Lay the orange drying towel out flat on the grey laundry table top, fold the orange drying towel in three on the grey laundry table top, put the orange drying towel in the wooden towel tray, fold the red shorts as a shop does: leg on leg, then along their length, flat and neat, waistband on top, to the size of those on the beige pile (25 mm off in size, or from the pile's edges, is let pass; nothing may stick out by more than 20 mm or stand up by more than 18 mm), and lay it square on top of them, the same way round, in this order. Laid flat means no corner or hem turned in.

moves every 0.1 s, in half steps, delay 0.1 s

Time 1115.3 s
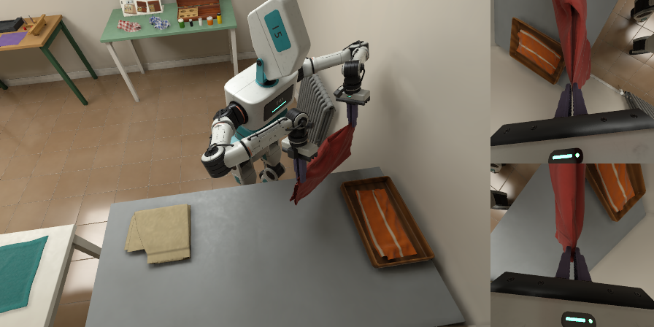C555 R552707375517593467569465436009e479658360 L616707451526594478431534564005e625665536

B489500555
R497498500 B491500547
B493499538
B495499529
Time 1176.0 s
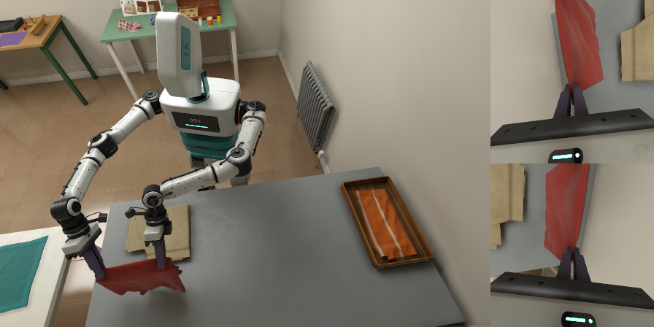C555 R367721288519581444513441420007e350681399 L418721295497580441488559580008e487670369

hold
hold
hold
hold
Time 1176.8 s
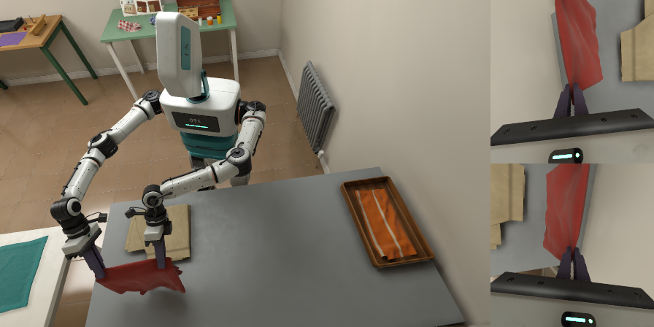C555 R367721288519581444513441420007e350681399 L418721295497580441488559580008e487670369

hold
hold
hold
hold
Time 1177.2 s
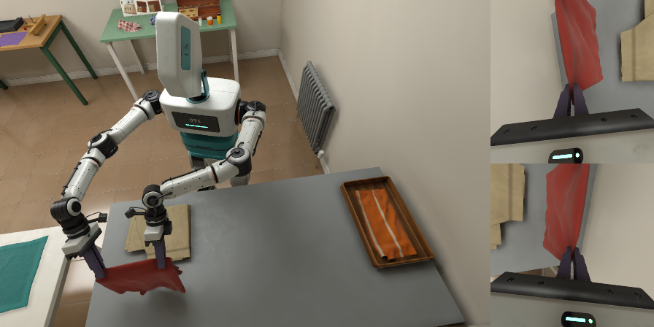C555 R367721288519581444513441420007e350681399 L418721295497580441488559580008e487670369

hold
hold
hold
hold
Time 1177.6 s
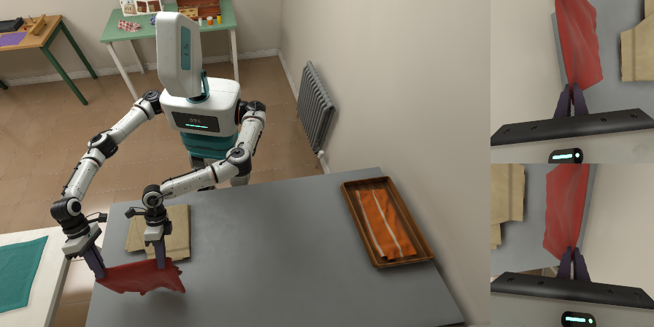C555 R367721288519581444513441420007e350681399 L418721295497580441488559580008e487670369

hold
hold
hold
hold
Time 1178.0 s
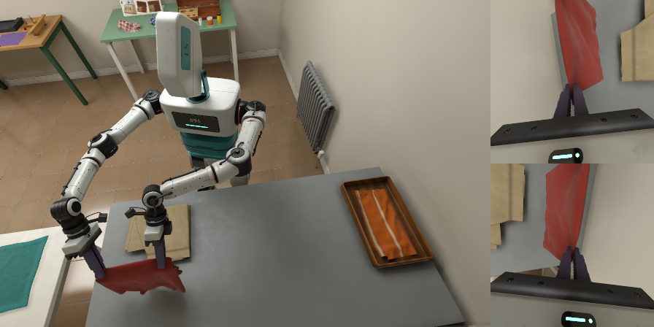C555 R367721288519581444513441420007e350681399 L418721295497580441488559580008e487670369

hold
hold
hold
hold
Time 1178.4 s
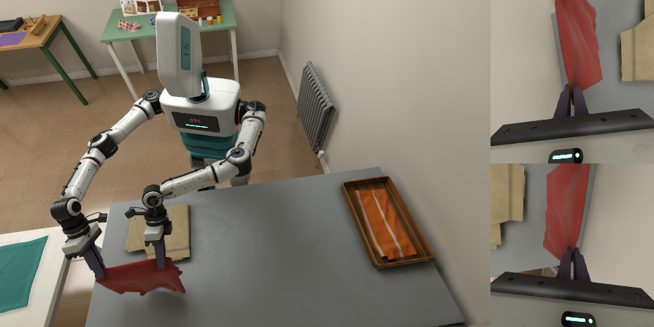C555 R367721288519581444513441420007e350681399 L418721295497580441488559580008e487670369

hold
hold
hold
hold
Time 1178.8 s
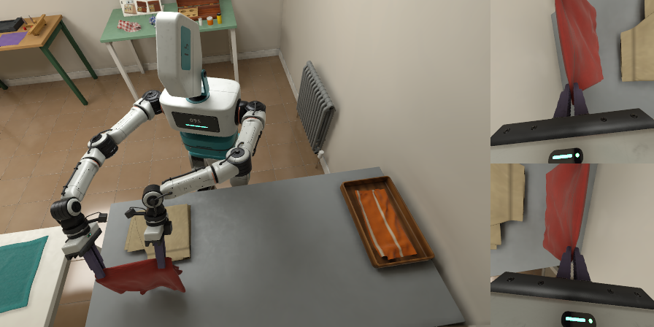C555 R367721288519581444513441420007e350681399 L418721295497580441488559580008e487670369

R499514504 L499512504
R499528506 L499528506
R497534507 L498534509e504510497
R498532509 L498532511e502506498
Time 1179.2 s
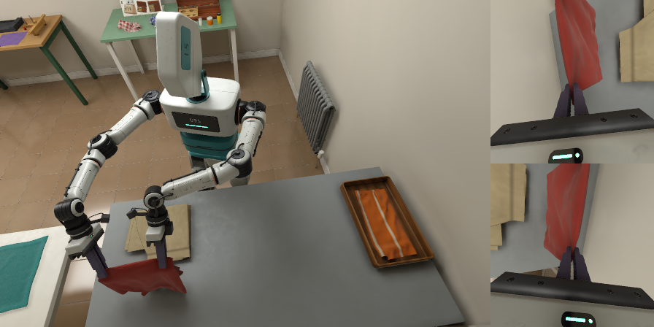C555 R367725288519581444512441420007e348683400 L418725296497580441488559580008e487672369

R497532523e462516524 L499530523
R495528534498500500500 L497528533
R492528540498500498500 L494528540498500500500
R492530540 L494530542
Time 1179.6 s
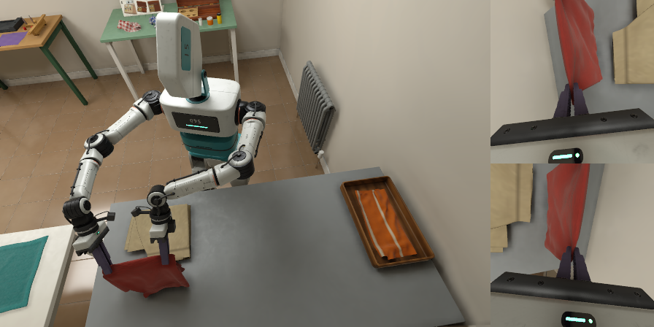C555 R366733295519580443512440421007e338688407 L417733303496580440487559580008e490674368

R494530542 L494530540498500498500
R494530542498500500500 L496530540
R492532542 L494530542
R493534544 L493532544
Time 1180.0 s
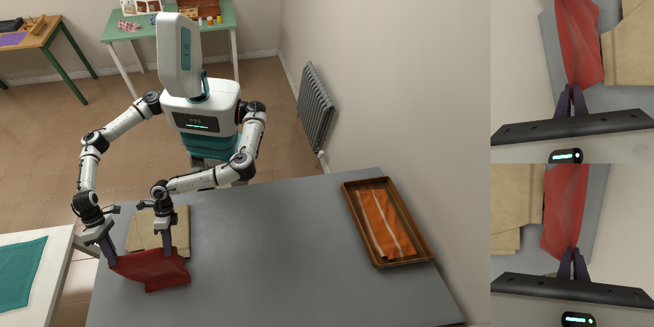C555 R365740304519579442512439421007e329692415 L415740312497579439488560579008e490676368

R491532545498500500500 L493534546498500500500
R491532545 L493534544e490506500
R493534546 L493532544
R492532542498498498500 L494530542498500498500
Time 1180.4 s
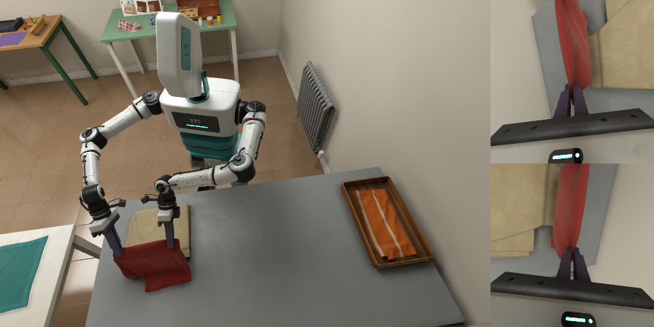C555 R363747314519579441512439422007e322695423 L414747322497578438488561578008e489678368

R495520526 L497520527
R498506509500500500500
L500500500
hold
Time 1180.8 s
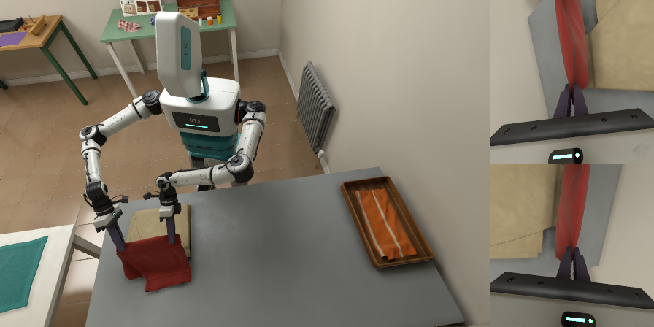C555 R363750318520578441512438422007e320696427 L413750325497578437488562578008e488679368

hold
hold
hold
hold
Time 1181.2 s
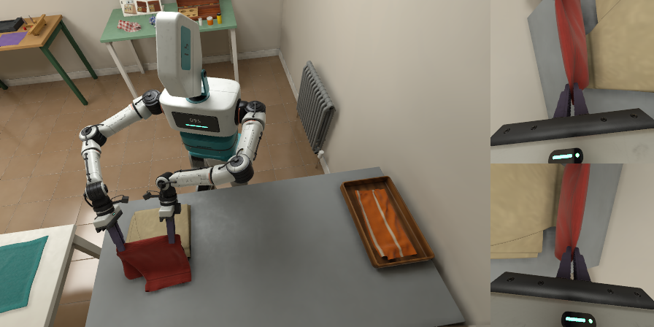C555 R363750317520578441512438422007e320696427 L413750325497578438488562578008e488679368

R498502502 L501502504
R496514519 L498514521
R494526540 L496528540
R492532549 L492532549
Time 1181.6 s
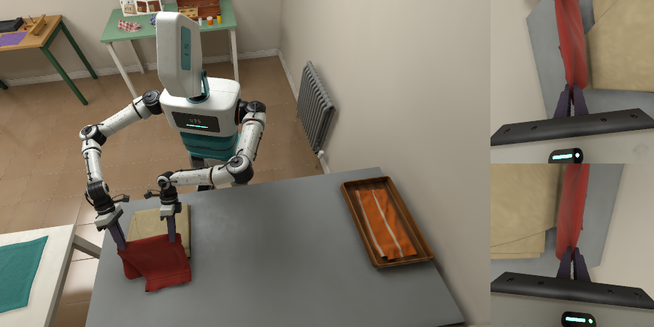C555 R362752320519578441512438422007e319697428 L413752328497578438488562578008e488680368

R492534549 L492532549
R492534549 L492534549
R492534549e483498536 L494534548
R492532551 L492532551e478510504
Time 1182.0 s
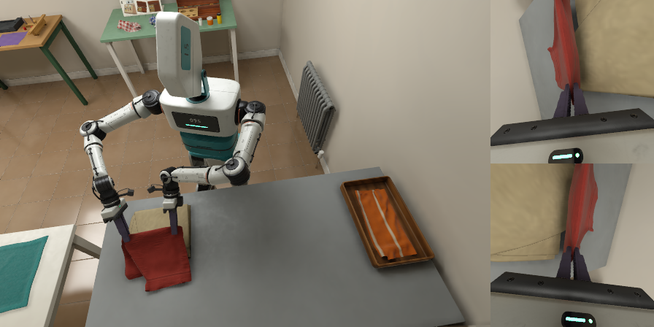C555 R360760332519578441512438422007e314698439 L411760340497578437488562578008e483685369

R492526549 L492526549e479512506
R492526549 L492524551e481514506
R492526549 L492526551
R492526549 L494526550
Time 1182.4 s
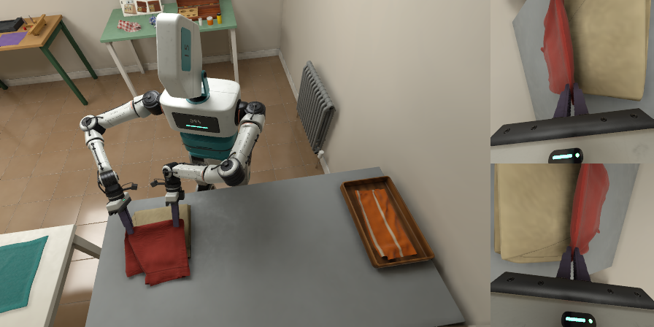C555 R358766343519578441512438422007e311699448 L409766351497578437488562578008e478688371

R492526549 L494526548
R492520542 L494520542
R493512536 L494512538
R495508534 L495508536
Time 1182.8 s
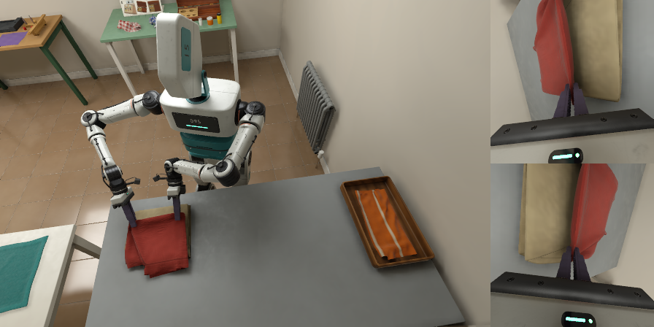C555 R357770352520578441512438422007e309698454 L408770359497578437488562578008e474692372

R495510534 L495508534
R495510534 L495508534
R494508532 L495508534
R496504521 L498504521
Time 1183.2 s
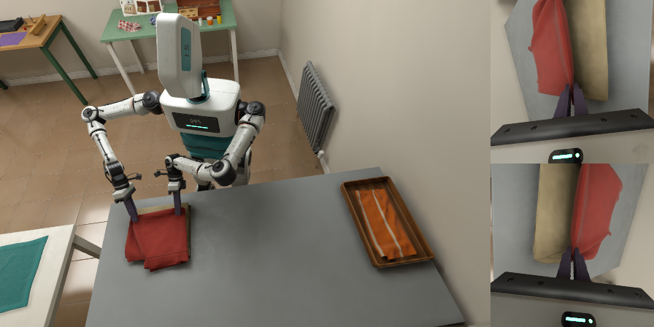C555 R356772359519578441512438422007e308697461 L406772367497578437488562578008e470694374

L499502506
R500500500 L500500500
hold
hold
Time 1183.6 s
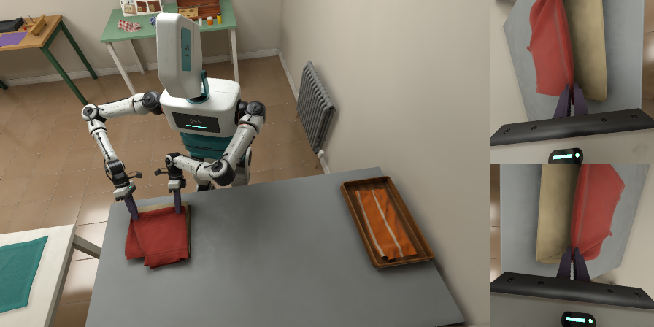C555 R356773361519578441512438422007e308696463 L406773368497578438488562578008e469695375

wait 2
R500502508 L499502506
R499504516500502500500 L501504514500502500500
R498506521 L500504518
R499506523500502500500 L499504516500502500500e495498503
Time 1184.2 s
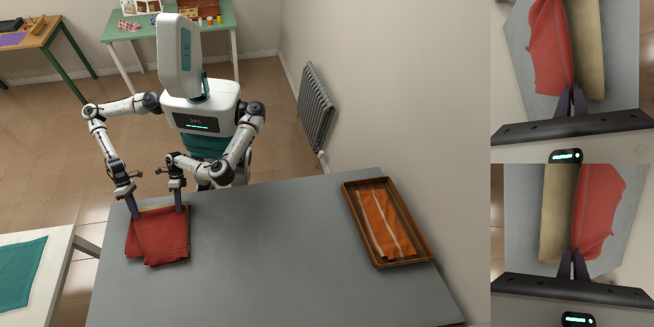C555 R356773363519578441511438422007e308696464 L406773370497578438489562578008e469696375

R498506521500502500500 L501506516500502500500e495498503
R498504519502502500510 L501506516502502502510
R499502516511502502503 L498502513511502502500
R498500511519502502513 L500498508517500503512
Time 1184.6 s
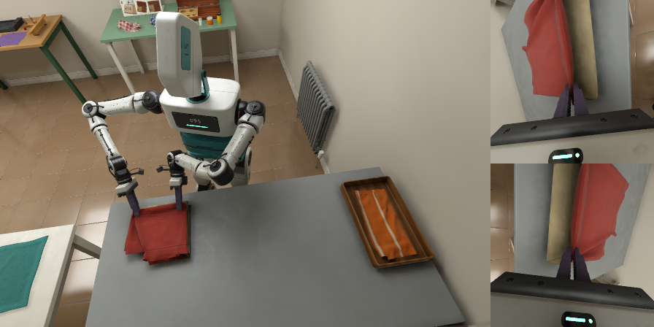C555 R355774367518580443510441420007e307695467 L406774374495580440490559580008e469696375

R500498508521500502500 L500496508521500502500
R500496508521500504519 L498496509521500502510
R500494508521500504500 L500496508521500502500
R498496509523500503529 L500496508521500504510
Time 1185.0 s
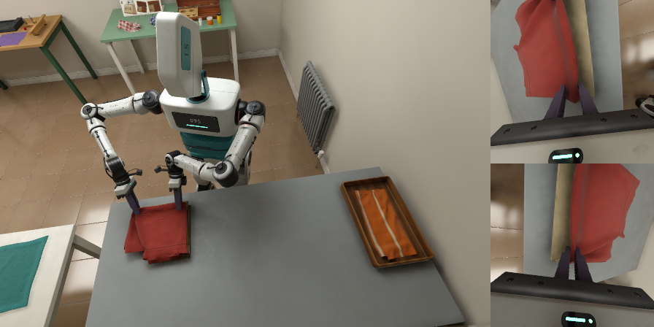C555 R355774369516588454511452413019e308695463 L406774375494587452489548587030e473695373

R500498508523500503500 L500498508523500503500
R500500508525500503510 L498500509527500503510
R498500509527500503500 L498500509527500505500
R498500509527500503510 L500500510527500505510
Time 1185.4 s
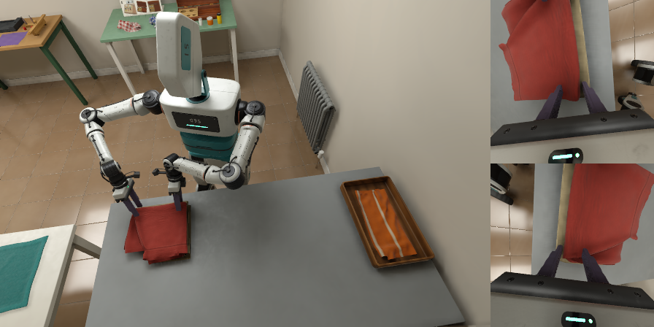C555 R355773371514595471512470405050e309696456 L406773377492595469488530595050e479696371

R500500510527500505500 L500502510527500503500
R500500510526500505500 L498502509525500503500
R498502513519500502500 L496502511519500502500
R497504517513500502500 L497502517513500502500
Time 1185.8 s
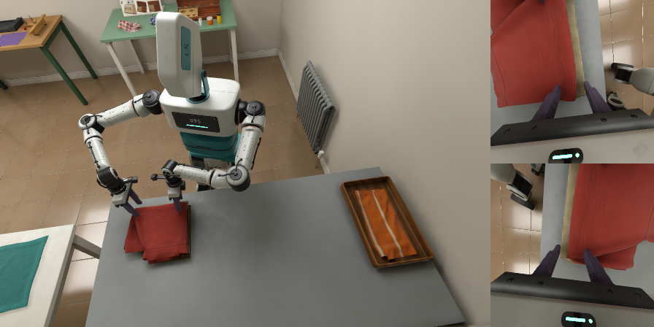C555 R354773373511599492512490401060e311697445 L405774380489599489487510599060e485699370

R498504519511500502500 L498502519509500502500e504500499
R497502517510500500500 L499504516509500502500
R497502515508500500500 L499504516508500500500
R497504515509500502500 L497504517508500500500
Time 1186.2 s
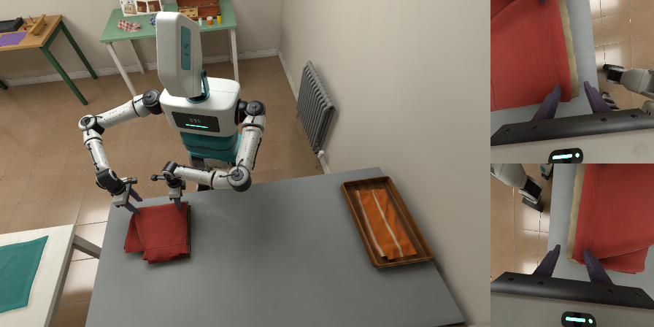C555 R354774377511599499513498401060e312697444 L405774384488599496487503599060e486700370

R498506511 L498504511506500501500
R501508504 L500506502
L500506500
hold
